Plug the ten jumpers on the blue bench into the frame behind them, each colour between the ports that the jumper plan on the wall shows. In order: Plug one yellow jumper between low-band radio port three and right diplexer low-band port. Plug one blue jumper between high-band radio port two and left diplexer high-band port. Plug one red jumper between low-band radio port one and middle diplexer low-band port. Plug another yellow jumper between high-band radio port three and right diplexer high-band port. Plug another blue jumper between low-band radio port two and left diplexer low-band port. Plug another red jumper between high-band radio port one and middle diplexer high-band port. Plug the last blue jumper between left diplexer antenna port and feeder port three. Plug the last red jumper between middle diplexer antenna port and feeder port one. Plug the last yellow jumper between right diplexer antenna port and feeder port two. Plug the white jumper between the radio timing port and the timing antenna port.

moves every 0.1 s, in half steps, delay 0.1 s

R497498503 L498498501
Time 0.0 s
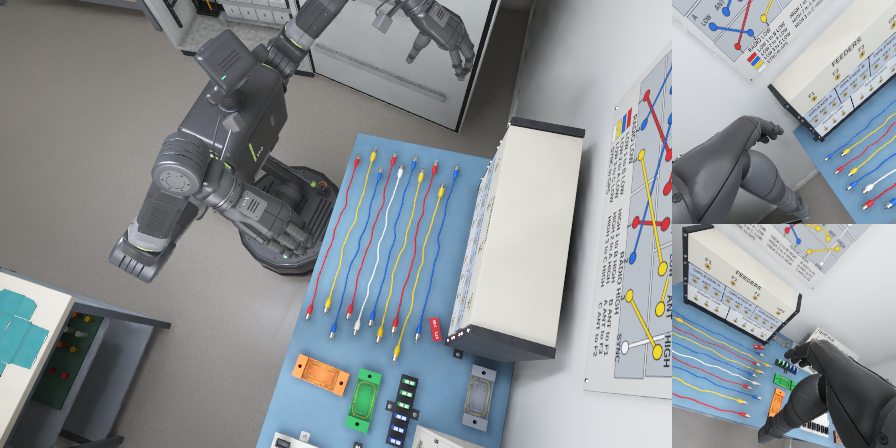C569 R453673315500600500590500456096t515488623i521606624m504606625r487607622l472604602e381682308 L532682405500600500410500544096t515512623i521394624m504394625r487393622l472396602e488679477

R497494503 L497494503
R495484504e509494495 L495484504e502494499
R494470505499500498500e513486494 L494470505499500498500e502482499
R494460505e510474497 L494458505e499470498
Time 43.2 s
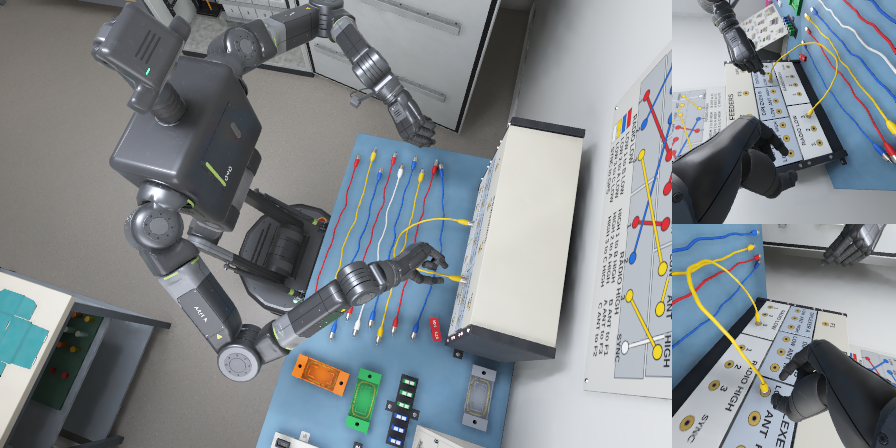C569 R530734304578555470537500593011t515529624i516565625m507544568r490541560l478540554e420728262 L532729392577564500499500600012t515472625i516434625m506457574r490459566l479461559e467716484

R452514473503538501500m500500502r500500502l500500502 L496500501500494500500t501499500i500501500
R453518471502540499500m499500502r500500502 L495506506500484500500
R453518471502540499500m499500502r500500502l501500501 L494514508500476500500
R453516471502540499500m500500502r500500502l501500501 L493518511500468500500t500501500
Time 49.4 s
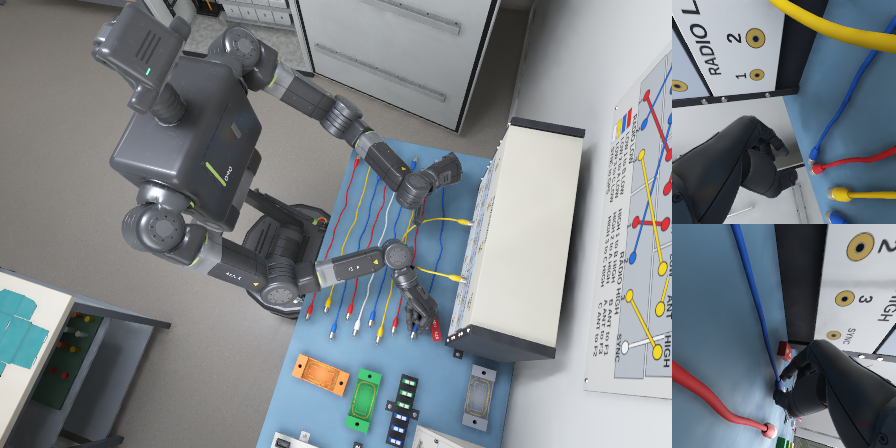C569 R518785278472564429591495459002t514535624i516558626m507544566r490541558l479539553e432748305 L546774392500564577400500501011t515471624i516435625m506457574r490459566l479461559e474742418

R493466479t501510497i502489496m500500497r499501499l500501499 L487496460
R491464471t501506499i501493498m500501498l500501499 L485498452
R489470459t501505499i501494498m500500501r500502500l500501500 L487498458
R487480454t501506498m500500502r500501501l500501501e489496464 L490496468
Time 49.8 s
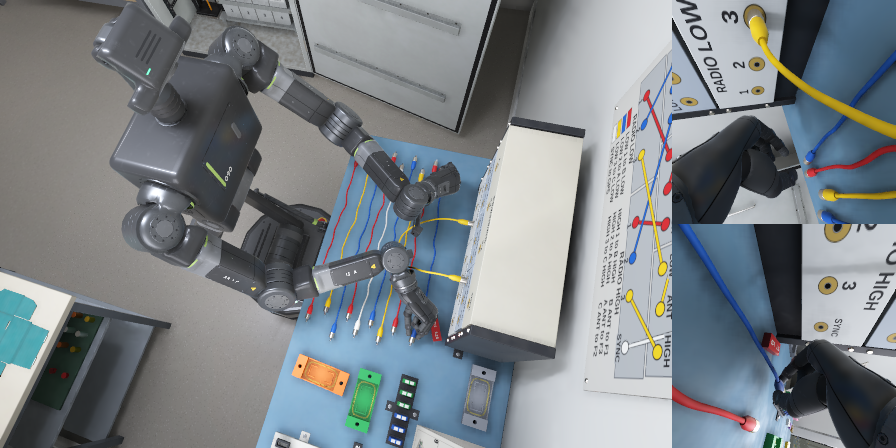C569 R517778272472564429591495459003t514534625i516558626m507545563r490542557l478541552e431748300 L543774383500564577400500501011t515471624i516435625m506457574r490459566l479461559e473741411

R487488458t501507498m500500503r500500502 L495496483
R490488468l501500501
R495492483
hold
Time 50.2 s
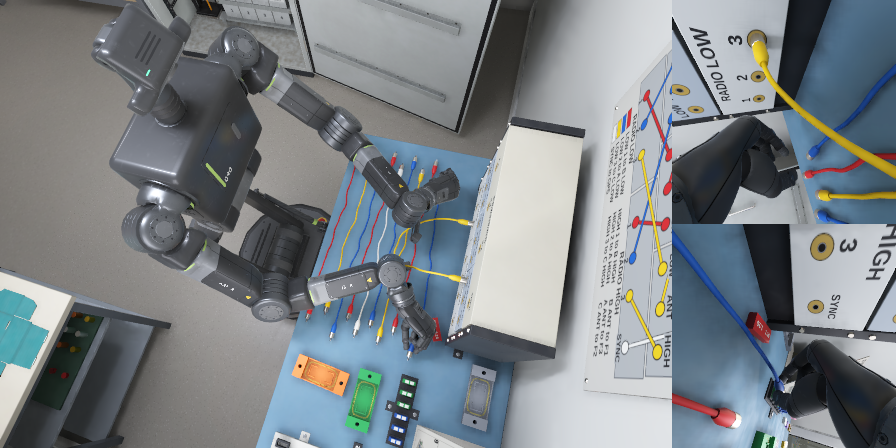C569 R515777265472565429591495459003t514534624i516558626m507545566r490542559l479541553e429747295 L543773380501564577400500501011t515471624i516435625m506457574r490459566l479461559e473741409

hold
R498498501
hold
hold
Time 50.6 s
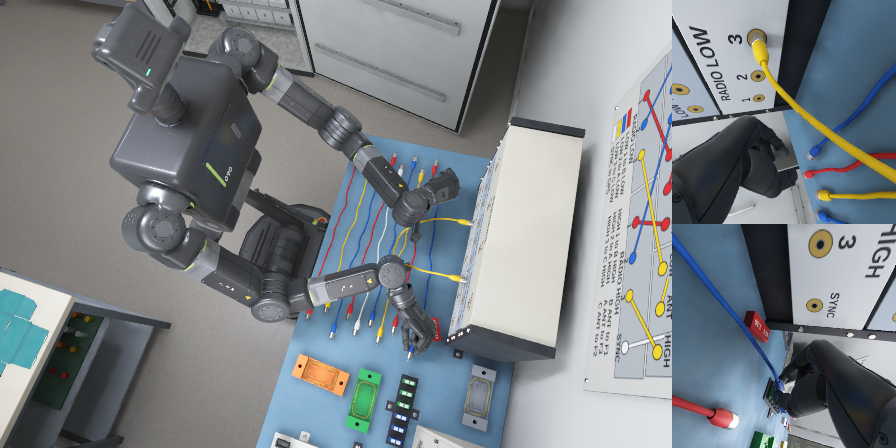C569 R515777265472564429591495459003t514534624i516558626m507545566r490542559l479541553e429747295 L543774381501564577400500501011t515471624i516435625m506457574r490459566l479461559e473741409

hold
L498508501499506498500
L498518501499514496500
L498528501500524494500e492518536
L499532498499528492500
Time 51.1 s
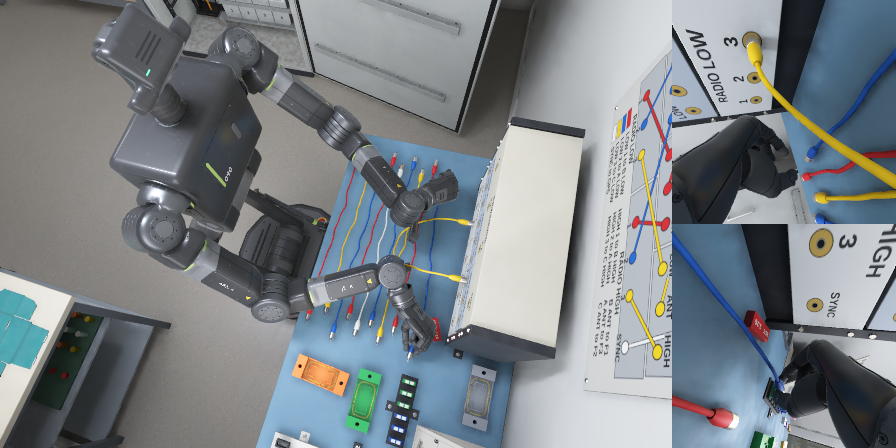C569 R515777265472564429591495459003t514534624i516558626m507545566r490542559l479541553e429747295 L543776380505564576400501505011t515471624i516435625m506457574r490459566l479461559e472742410

L497536499498522494500
L497534499499512496500
L498526501499506498500
L498520501
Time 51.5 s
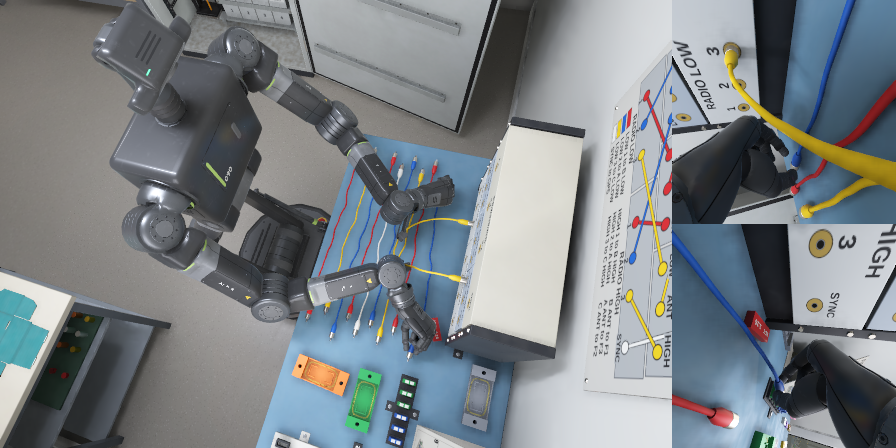C569 R515777265472564429591495459003t514534624i516558626m507545566r490542559l479541553e429747295 L543783380519564574402505520011t515471624i516435625m506457574r490459566l479461559e470746416

hold
L498504501t501500500
hold
Lt502496500i500504500
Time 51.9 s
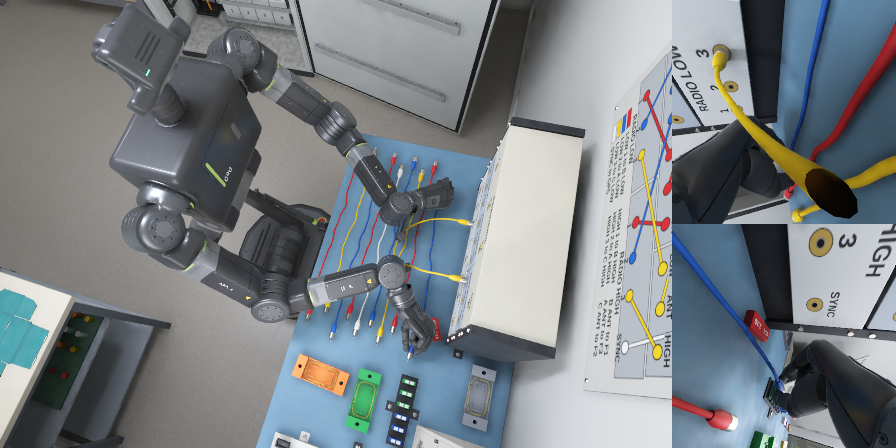C569 R515777265472564429591495459003t514534624i516558626m507545566r490542559l479541553e429747295 L543785380520564574402505521010t513471624i516435625m506457574r490459566l479461559e469746416

hold
Lt502495500i500505500
Lt503495500i501505500
Li501506500
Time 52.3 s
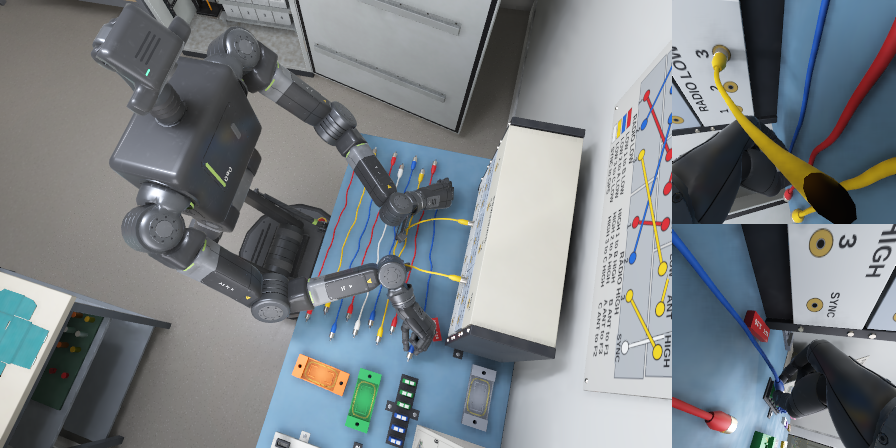C569 R515777265472564429591495459003t514534624i516558626m507545566r490542559l479541553e429747295 L544785379520564574402506522006t513468624i515438626m506457574r490459566l479461559e469746416

Lt502496500i501507500
Lt502500500i501505499
Lt502495499i501507498
Lt503491497i502511496m500500497r500500497l500500498
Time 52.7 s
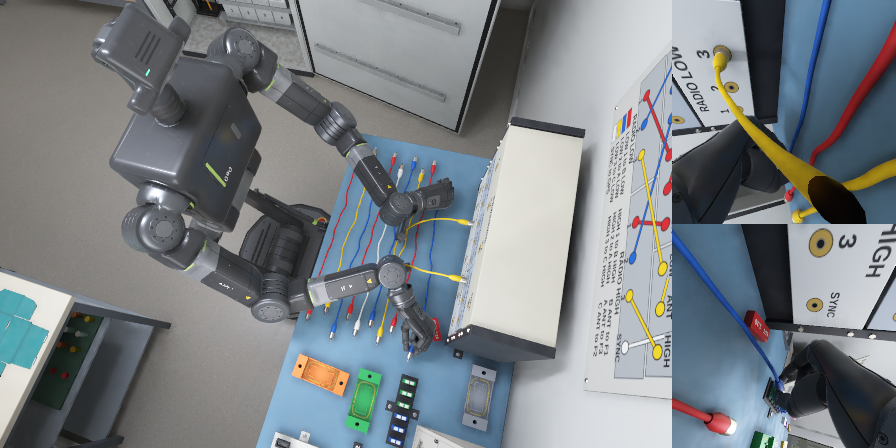C569 R515777265472564429591495459003t514534624i516558626m507545566r490542559l479541553e429747295 L544785379520564574403506522003t513466625i515440627m506457574r490459566l479461559e470746416

Lt503487496i502513495l501500497
Lt503488496m500500497r500500497
Lt502488496m500500497r500500497l501499498
Li502513496m500500497r500500497l500500498
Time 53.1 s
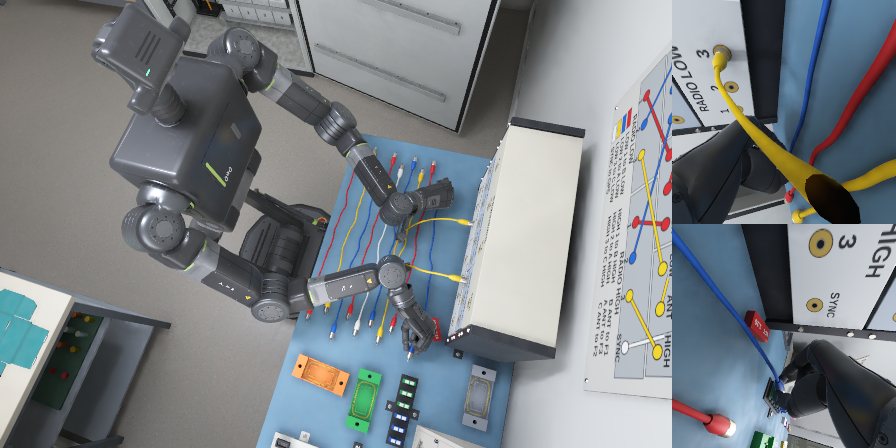C569 R515777265472564429591495459003t514534624i516558626m507545566r490542559l479541553e429747295 L544785379520564574403506522001t513465624i516441626m506456571r490459563l479461557e469746416

Rt500507498m500499501l500499501
Lm500500497r500500497l500500498
hold
Lm500500497r500499497l500499498
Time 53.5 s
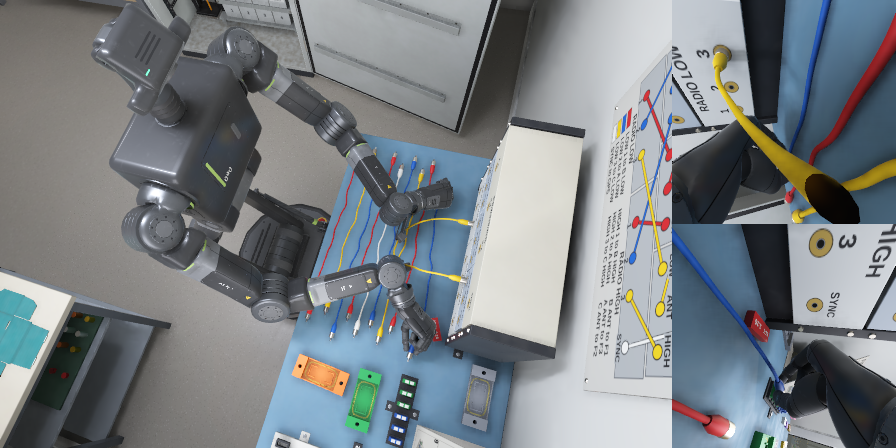C569 R515777265472564429591495459002t513534624i516558626m507544567r490542559l478540554e429747295 L544785379520564574403506522001t513465624i516441626m506456568r490460560l479460554e469746416

hold
Lm500500497l500499498
Ri501493498 L497500503t503487496i503515495r499499499
R497496503t501508498m500501499l501501499 L497486503t503484495i503517494m500499498l500499499
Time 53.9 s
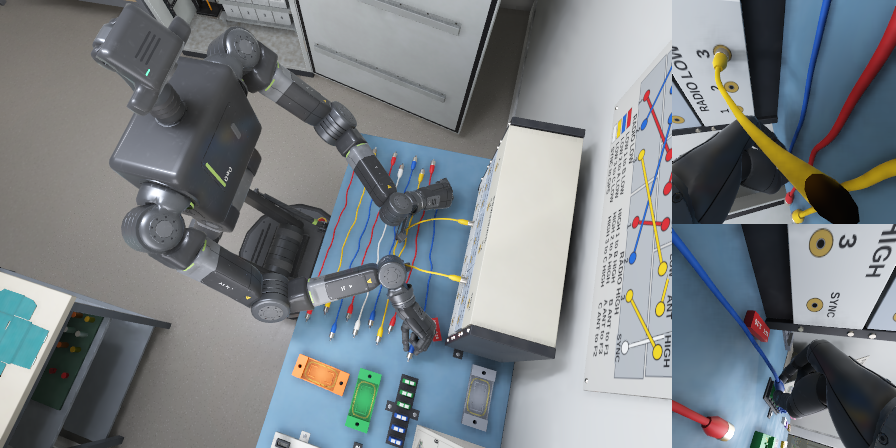C569 R515777265472564429591495459002t513534624i516559626m507544567r490542559l478540554e429747295 L544785379520564574403506522001t513465624i516441626m506456565r491459557l478459552e469746416

R493496504i501492498m500501498r500501499 L493468504r499499499
R475494508l500501499 L482452508t502486496i502514495r500499499
R456490514 L464448511t502491498i501510497r500499499
R429486520 L441458519i501509497r500499500
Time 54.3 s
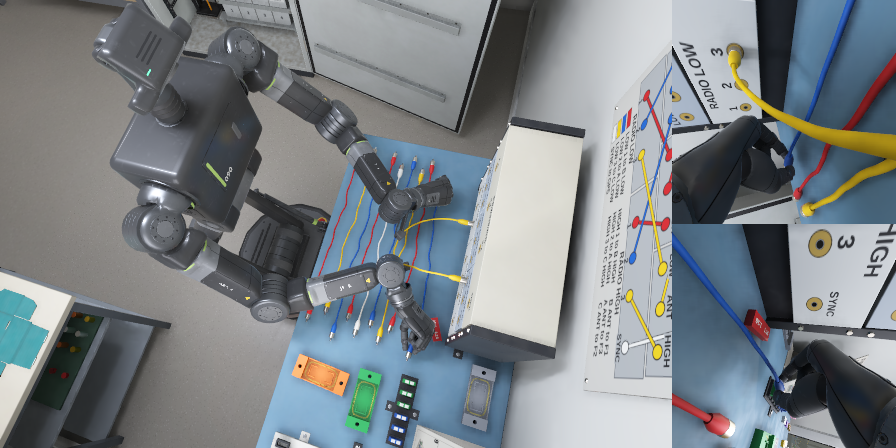C569 R512776266472564429591495459003t513534624i516559626m507545565r490542558l478541553e425750294 L541779380520564574402505522002t514465624i516442626m506455563r490457556l478458551e469747420

R410482528t501509497i502491497m500500499r500500499 L424472524t502489497i501511497
R401482531 L415482529t502487496i502512496
R401482531t501511497i502490497m500500499r500500499l500500499 L412482528t502486495i502514495
R401484531t501512496i501489496m500500499r500501499e431518486 L414484527t502485495i503515494e445534524
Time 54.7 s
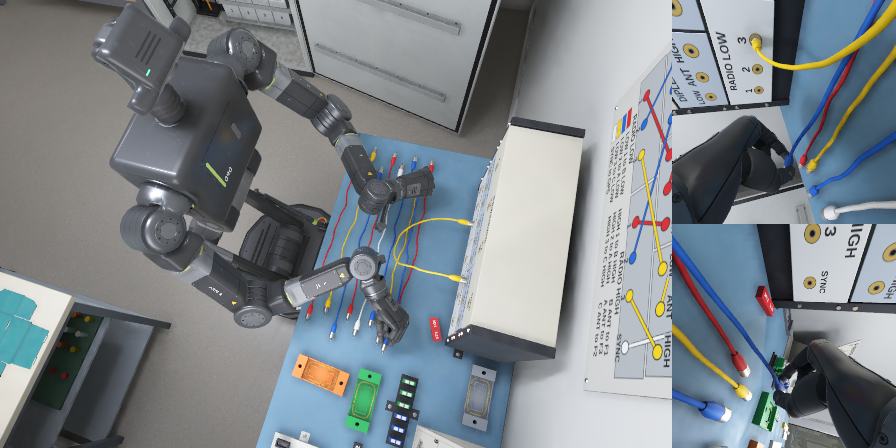C569 R494773272473565429591494460002t513534624i517558626m507545565r490542558l478541553e409756292 L525773385520564574403506522002t514465625i516442626m506455563r490457556l478458551e463752429

R401484531t502514496i502487496 L414484527t502483494i503517493e421544510
R401484531t502515495i502485494m500500499r500501499l500500499e428518504 L414482527e419542509
R403482531t503516495i502484494e422526533 L416482527e428532512
R417484528e427526548 L428486525i503516494e436524510
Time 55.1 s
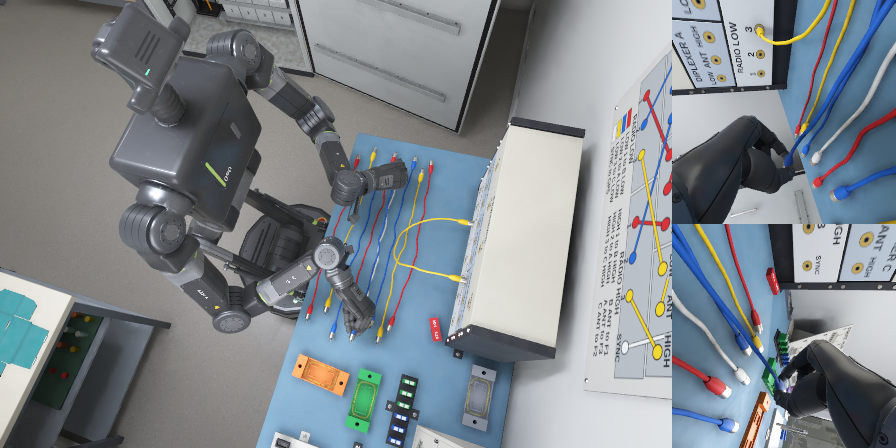C569 R473770278473565429591494460002t513535624i516558626m507545563r490543556l478541551e394760292 L508770391520565574403506522002t513465624i516442626m506455563r490457556l478458551e447760432

R440488521e443518545 L445490519e442518504
R468494512e471510528 L470494512t502486495i502514495e464510499
Rt503514495i503487495l501501500 Lt502488496i501512496
Rt502509497i501491497m500500499 L502500499t502492498i501507498
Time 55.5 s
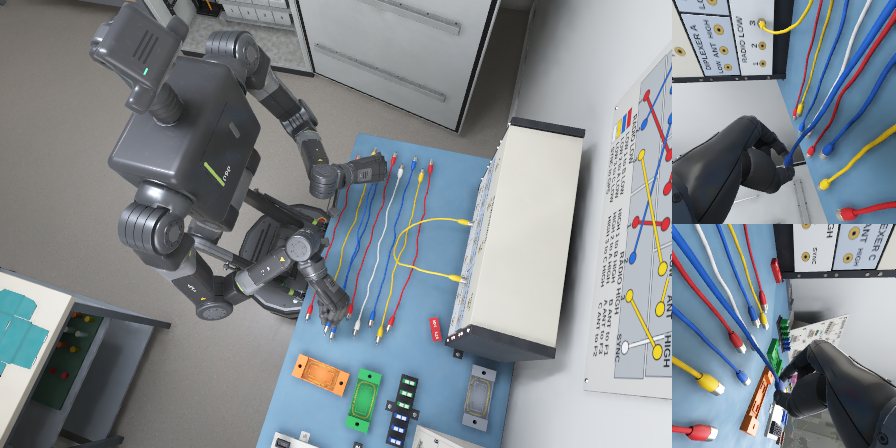C569 R462768282472565429591494460002t513535624i516558626m507545563r490543556l478541551e386762298 L498768394520564574403506522002t513465624i516442626m506455563r490457556l478458551e439762433

Rt502508498i501493498
Rm499500501r500499500l500500501 Lm500500501
Rl500499501 Lr500500501l501500501
R503500501m500500501r500499501
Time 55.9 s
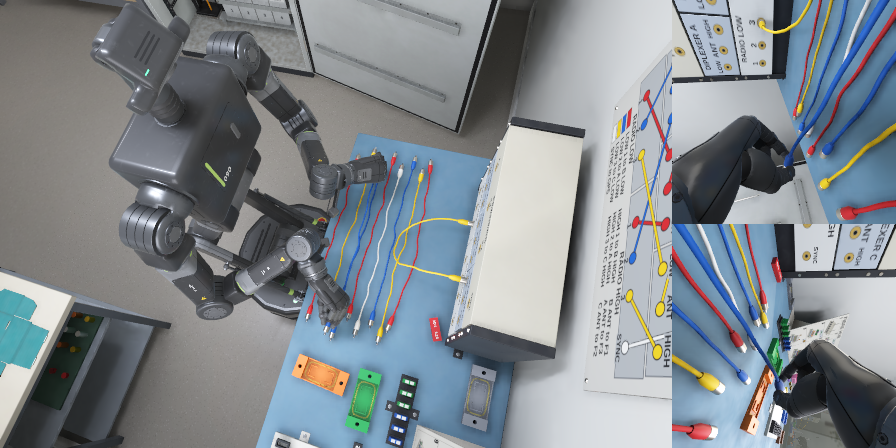C569 R463768281472564429591495459002t513535624i516559626m507545563r490543556l478542551e386763299 L498768394520564574402506521003t514466624i516442626m506455563r490457556l478458551e439762433

L502500499
hold
R503500501 L503500501
hold
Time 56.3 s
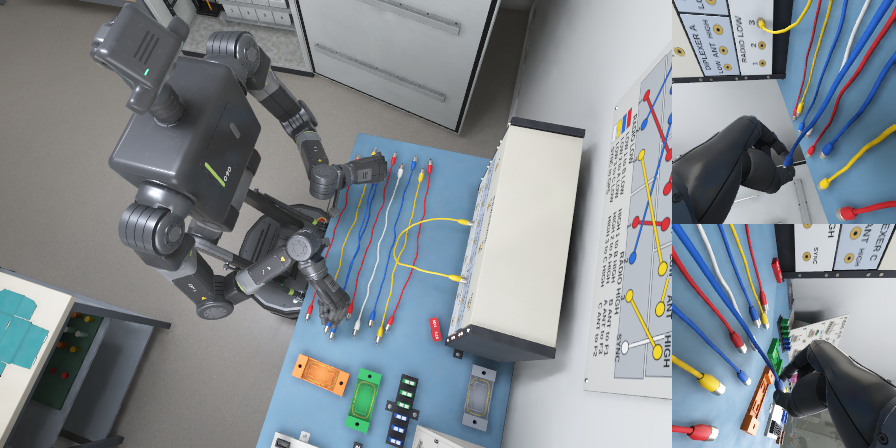C569 R463768282472564429591495459002t513535624i516559626m507545564r490542557l478541552e386763299 L498768394520564574402506521003t514466624i516442626m506455564r490457557l479458552e440762433

hold
R500498500
hold
hold
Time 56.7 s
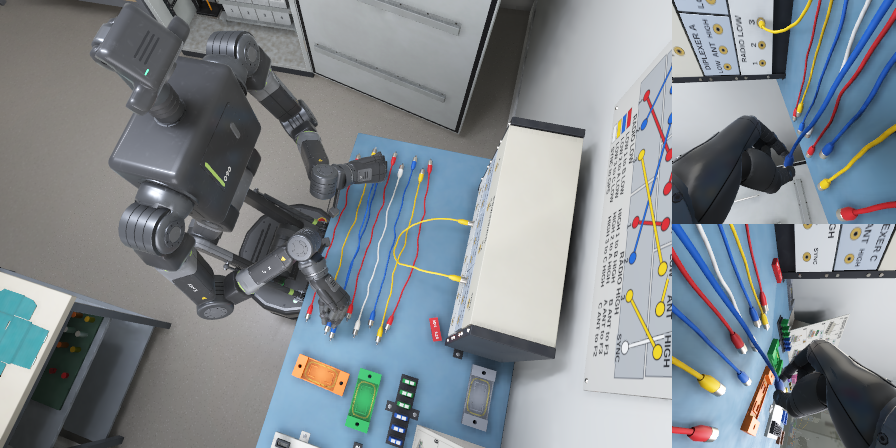C569 R463768282472564429591495459002t513535624i516559626m507545564r490542557l478541552e386763299 L498768394520564574402506521003t514466624i516442626m506455564r490457557l479458552e439762433

hold
hold
hold
hold
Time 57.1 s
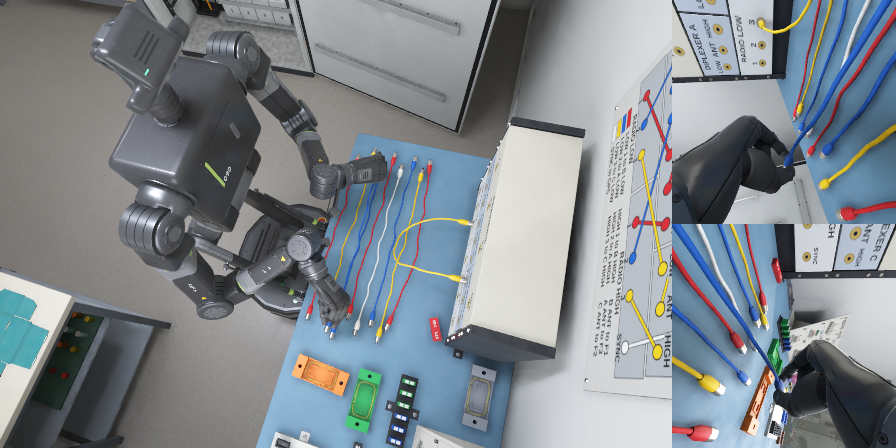C569 R463768282472564429591495459002t513535624i516559626m507545564r490542557l478541552e386763299 L498768394520564574402506521003t514466624i516442626m506455564r490457557l479458552e439762433

hold
hold
hold
R506482506500494500500e500504513 L502482493500506500500
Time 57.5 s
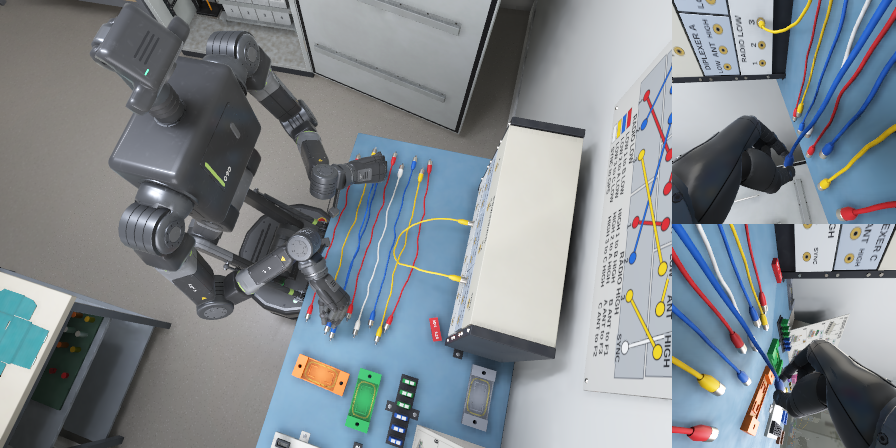C569 R463768282472564429591495459002t513535624i516559626m507545564r490542557l478541552e386763299 L498768394520564574402506521003t514466624i516442626m506455564r490457557l479458552e439762433

R512462511498486501500e505506522 L503462484501514502500
R518436517498476501500e516504516 L505438475501524502500
R524420522498468501500e527500506 L507420470500532500500
R529418526501464502500e535496497 L513418467500536500500
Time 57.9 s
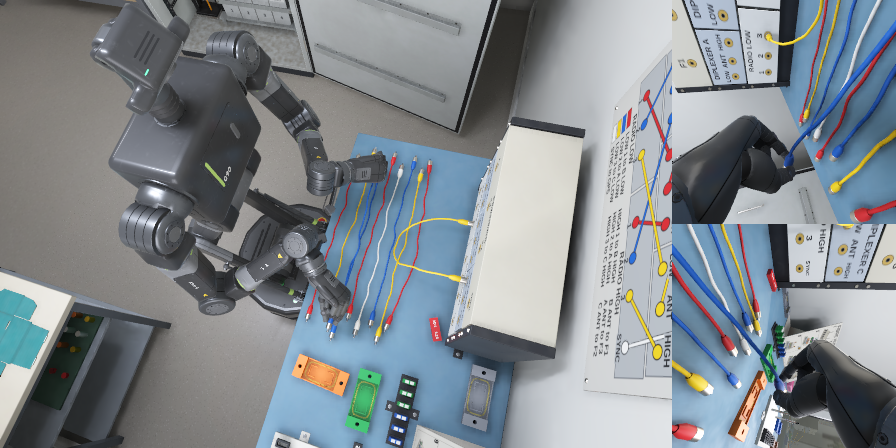C569 R466758284481564425596495471002t513535624i516559626m507545564r490542557l478541552e389763302 L499759390529564571406505534003t514466624i516441626m506455564r490457557l479458552e445761431

R532432530501462502500e537492490 L517430467502538499500
R536454535501462502500e530494488 L524450469503538501500
R537474539498462501500e517500501 L531468471503538501500t502490497i501509497
R538486540498462501500t503508498e509500503 L535480472500538500500
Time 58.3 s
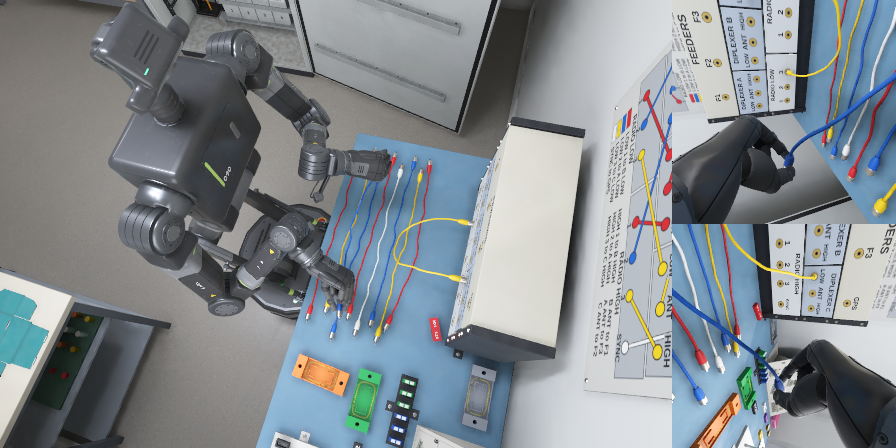C569 R473747290499564423600496495002t513535624i516559626m507545564r490542557l478541552e395762300 L503747384545563563417504555003t514466624i516441626m506455564r490457557l479458552e451758430

R539490542500462500500 L536486474500538500500t502489497i501510497r500500499
R538492540501462502500 L534486475500538500500t502487496i501512496l500500499
R540492540501462502500 L534486475501538502500t502486495i502513495m500500499
R539492538500462500500i501491497 L536484474501538502500t503484495i503515495
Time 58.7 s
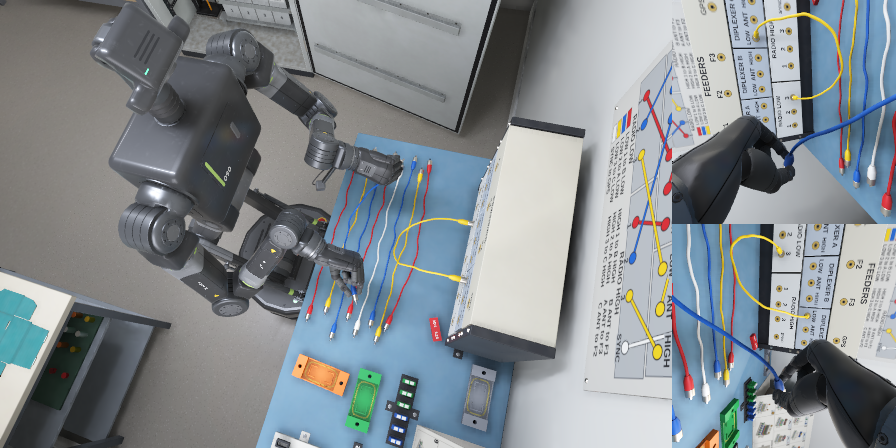C569 R483744299522563426597497526002t515535624i516559626m507545564r490542557l478541552e398761299 L512743377562563547437503578002t514465624i516441626m506455564r490457557l478458551e457755436

R540492540500462500500t501510497i501489497r499501499 L538484473500538500500t503483494i503517494
R539492538500462500500t501512496i502488496m500500499l500501499 L536486474500538500500
R539490538501462502500t501513495i502486495 L536486474500538500500
R541490537501462502500t502515495i503485494 L536484476501540502500
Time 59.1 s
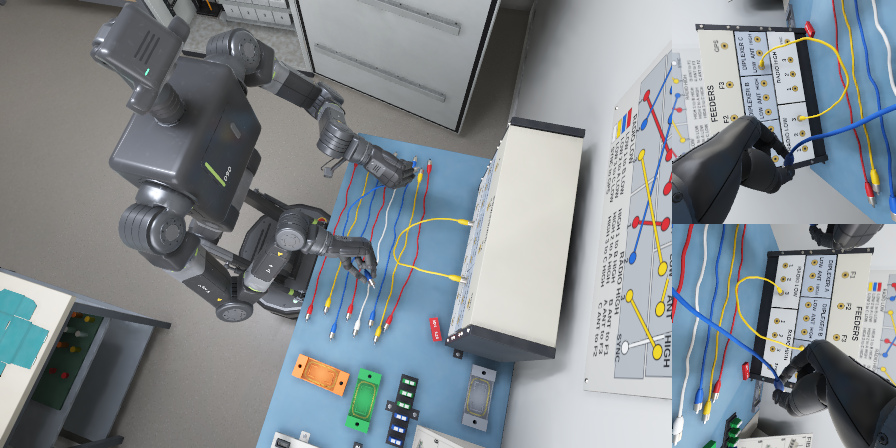C569 R491743307538563432588498548002t514535624i516559626m507545564r490543557l478541552e401760296 L519740371571563532458502591001t514465624i516442626m506455563r490457556l478458551e461752440

R541490537501462502500t502516495i502484494 L536484476501538502500
R539492538500462500500 L536484476500538500500
R539492538500460500500t502517494 L536484474500538500500
R543498530500462500500r500500499 L536484474501538502500
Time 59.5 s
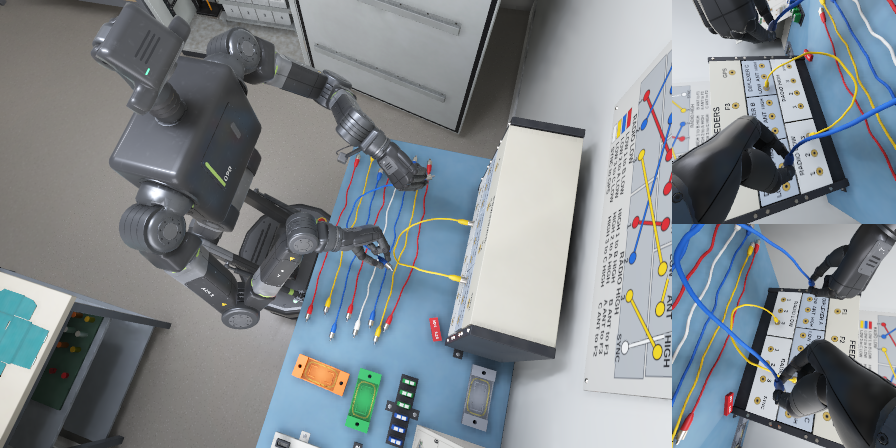C569 R500741315554563445572499570002t514535624i516558626m507545563r489543556l478542551e407756291 L527737365576564512484501599001t514465624i516442626m506455563r490457556l478458551e468745445

R548508520501466502500 L536484474501538502500
R558528503501472502500 L536484476500538500500
R565548486500476500500 L535486477500536500500
R571562473500478500500 L527488481500530500500
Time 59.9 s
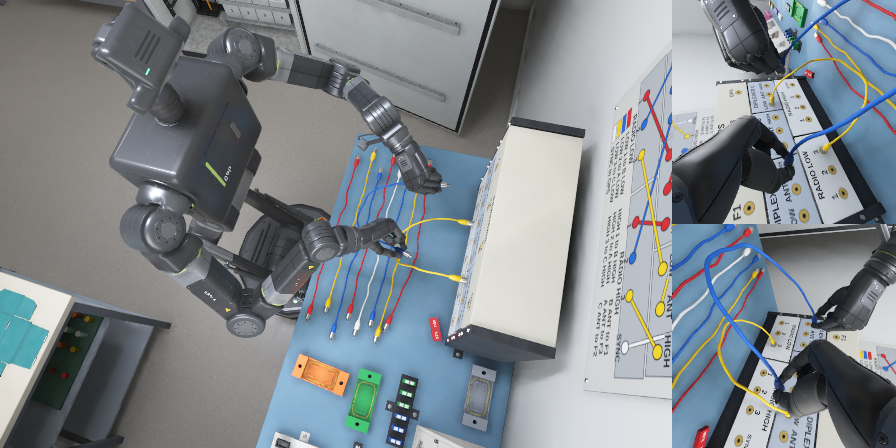C569 R511744321565564460552500585001t514535624i516558626m507545563r490543556l478542551e413752286 L535734359576564491512500599001t514465624i516442626m506455563r490457556l478458551e475738449

R574566470502478499500 L519490486500522500500
R572564469502480499500e525480486 L508494491500512500500t503486496i502514495
R564560471500484500500t503516495i503483493 Lt502491497i501509497r500500499
R554550479500490500500 Lt502492498i501508498
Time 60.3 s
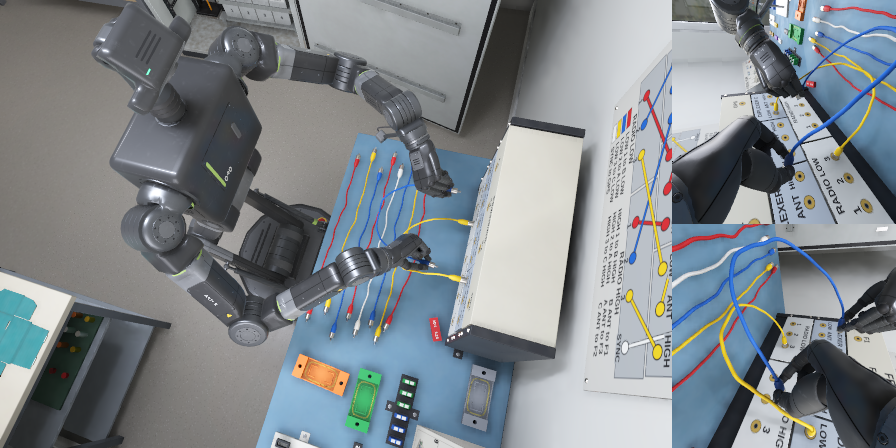C569 R527757315570565471539500592001t514535624i516558626m507545563r490543556l478542551e417748281 L540733355574564479528500596002t514465624i516442626m506455563r490457556l478458551e480733449

R543538482499494498500 Lm500500501r500500501
R528526489 Ll500500501
R517518493t502514495i502486495
Rt502509497i502490497
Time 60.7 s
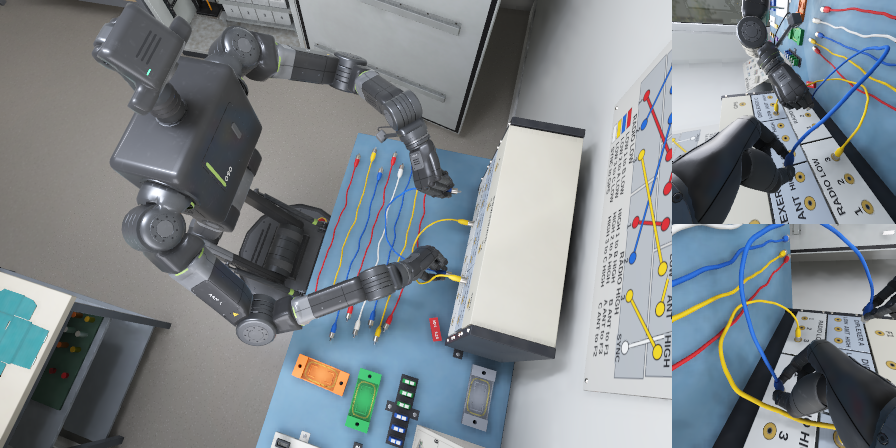C569 R537767311572564474534500594002t514534624i516557625m507545563r490543556l478542551e423745282 L540733355574564479528500596002t514465624i516441626m506455563r490457557l478458551e480733449

Rt501508498i501492498
Rm500500501r500500501l501499501
R498498501
hold
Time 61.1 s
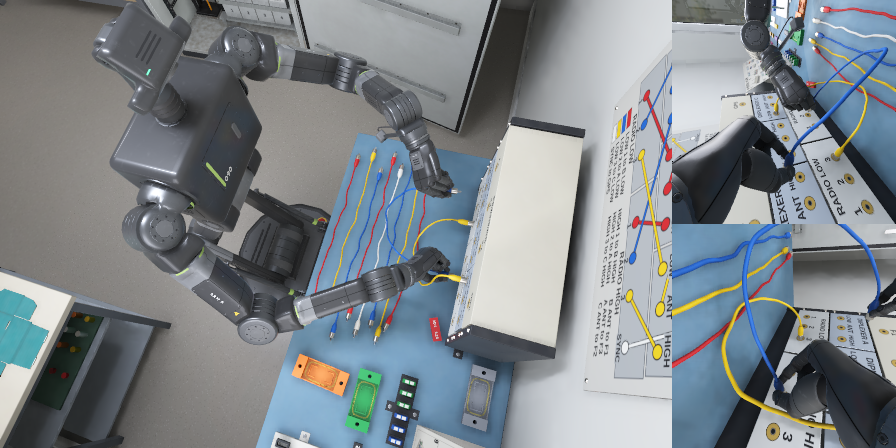C569 R538767311572564474534500594003t514534624i516558626m507545563r490543556l478541551e423745282 L540733355574564479528500596002t514465624i516441626m506455564r490457557l478458552e480733449

hold
L497496499
R496496499
hold
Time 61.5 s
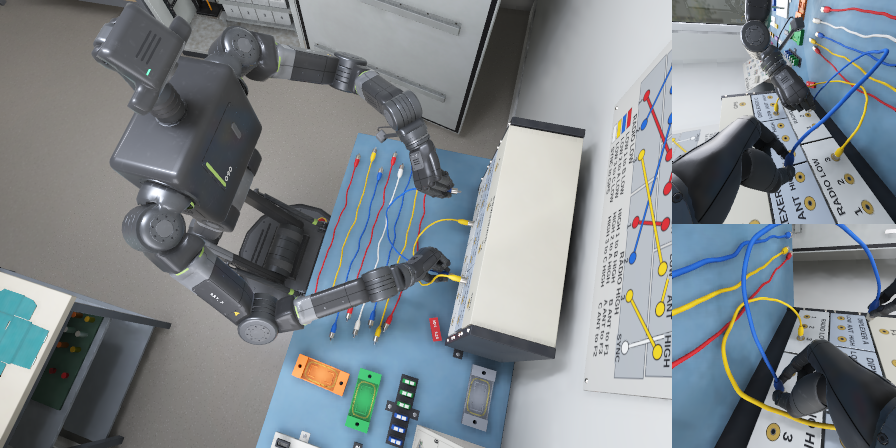C569 R538767311572564474534500594003t514534624i516558626m507545564r490543557l478541552e423745282 L540733355574564479528500596002t514465624i516441626m506455564r490457557l478458552e480733449

R497498499
hold
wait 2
R504496501500502500500
R510496499
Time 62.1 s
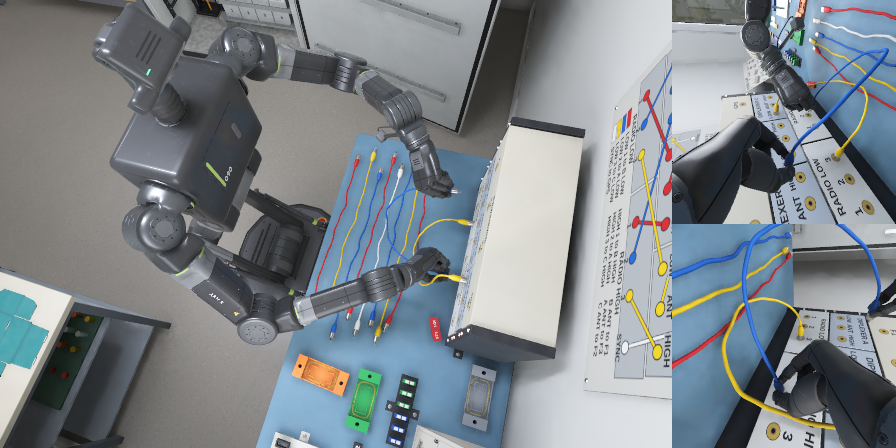C569 R538767311572564474534500594003t514534624i516558626m507545564r490543557l478541552e423745282 L540733355574564479528500596002t514465624i516441626m506455564r490457557l478458552e480733448

R512496498500502500500
R511498496500502500500
R511498496499502498500
R510496497498500494500
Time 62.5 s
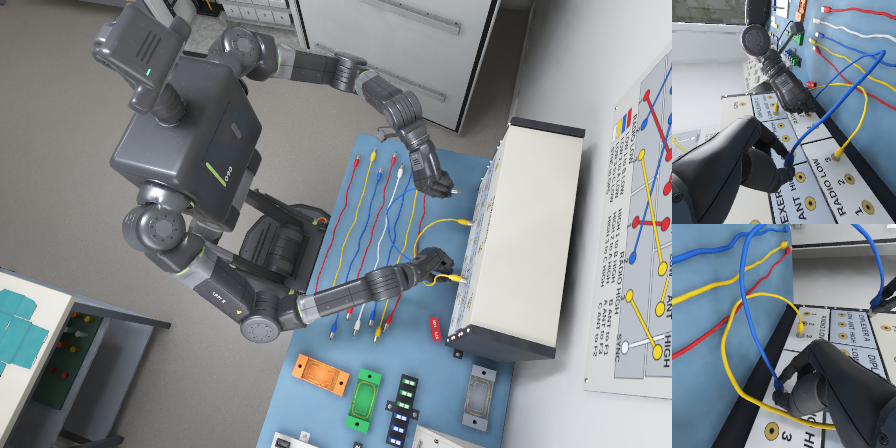C569 R541767311572564473535500594003t514534624i516558626m507545564r490543557l478541552e425744283 L540733355574564479528500596002t514465624i516441626m506455564r490457557l478458552e480733448

R505498496495500483500t502509498i502490497
R503500495492502473500t501511497i502488496
R502500493490502469500t500513496i502487495
R502498493491502471500t500514496i502485495m500500499r500500499l500501499
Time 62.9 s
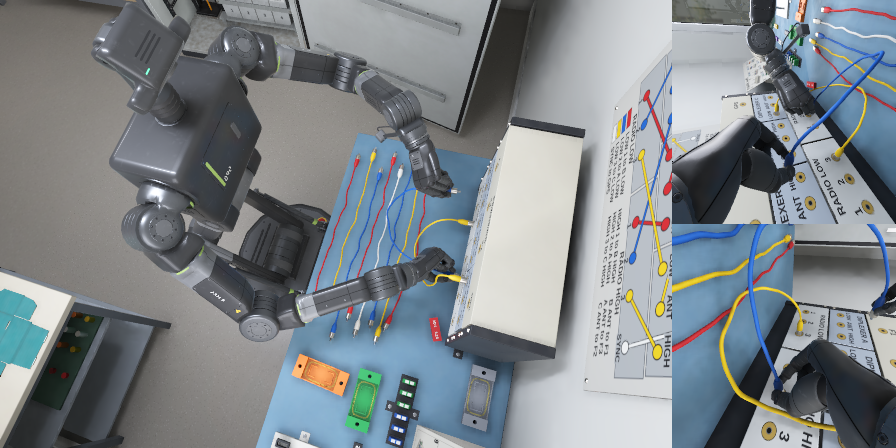C569 R542767311578556471536500593002t516534625i516558626m507545564r490543557l478541552e423746284 L540733355574564479528500596002t514465624i516441626m506455564r490457557l478458552e480733448

R502496493494502481500t500516495i502484494 Lt500492498i501509497m500500501
Rt501518494i503483494
hold
hold
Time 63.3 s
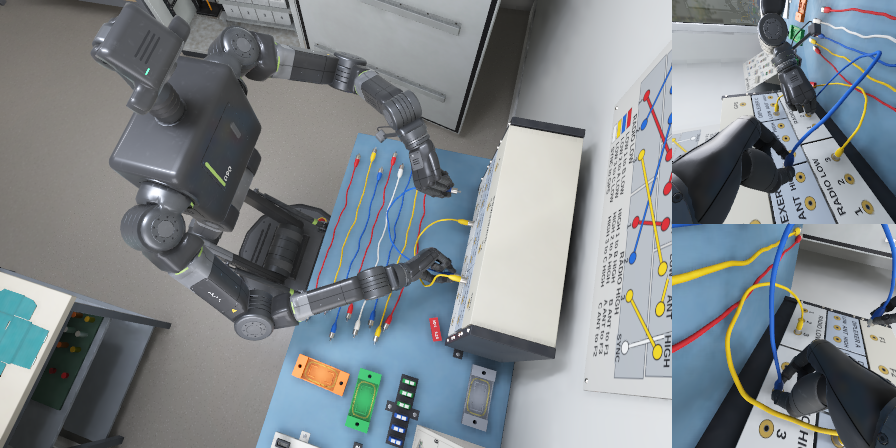C569 R542767311584545468536499593002t516534625i517557626m507545563r490543556l478542551e419748285 L540733355574564479528500596003t513466625i516442626m506455564r490457557l478458552e480733448

hold
hold
R505494494t501521492i502479491
R506494494t503532486i505469484m500500501r500500501l501499501
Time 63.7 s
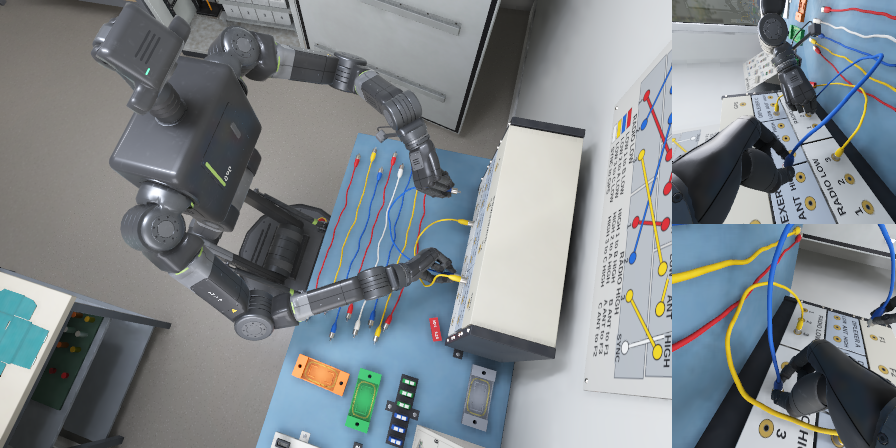C569 R542767310584545468536499593002t516534625i518557626m507545563r490543556l478542551e419748285 L540733355574564479528500596003t513466625i516442626m506455564r490457557l478458552e480733448

R510494491t503536482i504465479 Lt502491497
R512492490i504464479r500500499
R515492487t504536482m500500499r500500499l500501499
R519492486
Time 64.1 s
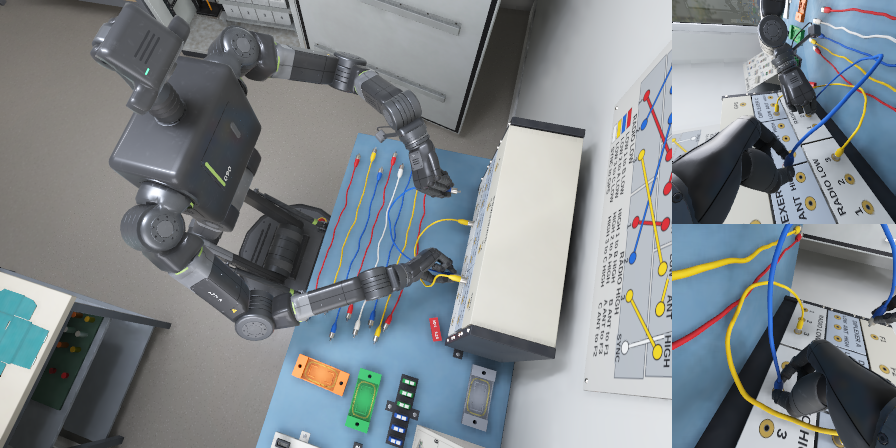C569 R542767310584545468536499593001t516535624i517557626m507545564r490543557l478541552e420748284 L539732355574564479528500596002t513465624i516441626m506455564r490457557l478458552e480733448

R522494483
R524494482
L501500497
hold
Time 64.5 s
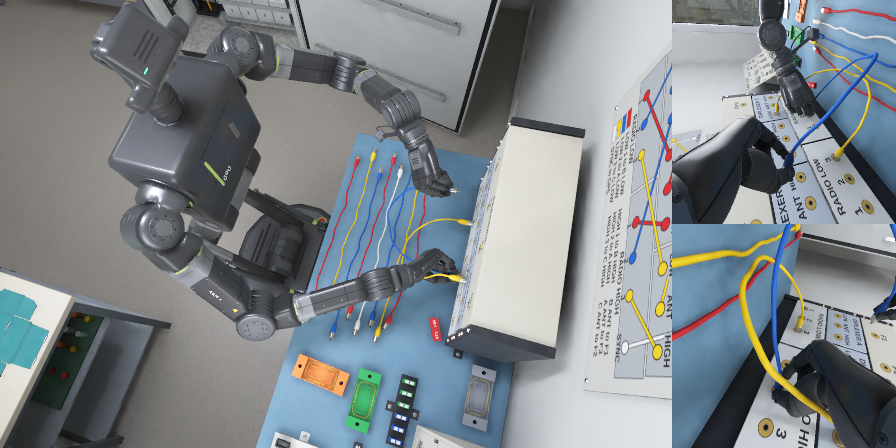C569 R544767310584545469536499593001t516535624i517557626m507545563r490543556l478542551e421747284 L539732355574564479528500596002t513465624i516441626m506455564r490457557l478458552e480733448

hold
hold
hold
hold
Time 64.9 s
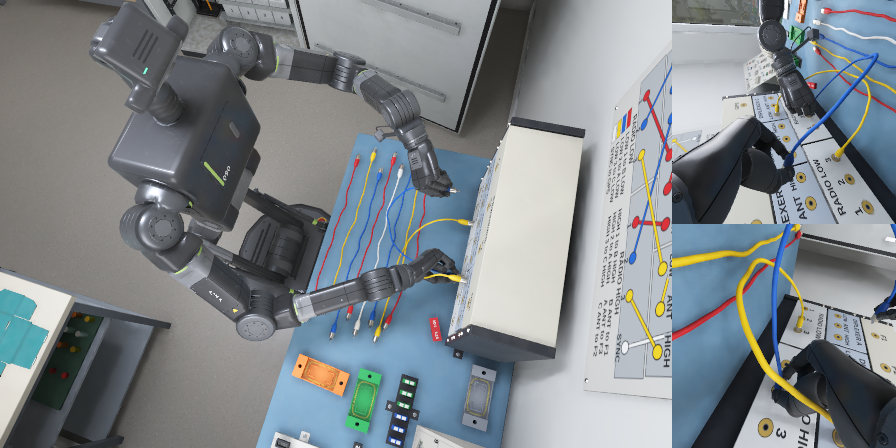C569 R544767310584545469536499593001t516535624i517557626m507545563r490543556l478542551e422747284 L539732355574564479528500596002t513465624i516441626m506455564r490457557l478458552e480733448

R513496488t503534484i506467482
R508496491t503531486i505469484 L505502496
R503496495t502523491i504478490m500500502r500499502l500499501 L511508494
R499496498t500506497i500495497m499499507r500499504l501498505 L520516491500498500500
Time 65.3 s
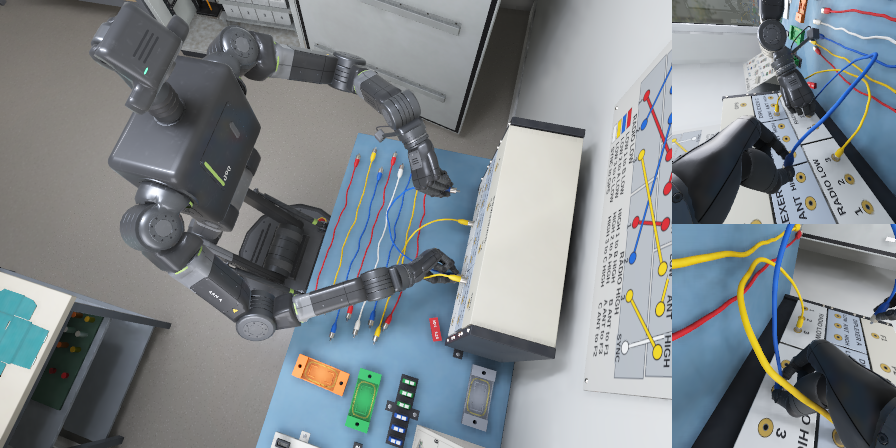C569 R543767310584545468536499593001t516535624i516557626m507545563r490543556l478542551e421747284 L540733355574564479528500596002t513465624i516441626m506455564r490457557l478458552e480733448

R499496498t500495500i500507500r500498508l501497506 L532526488500496500500
R496494499500500500500t500493500i499509500m500499508l501498506 L540534487
R486486502501498504500t499493500i499509500m500500505r500499505 L536532489500498500500
R473476507502498508500t499496500i499504500m500500503r500500502 L529526491
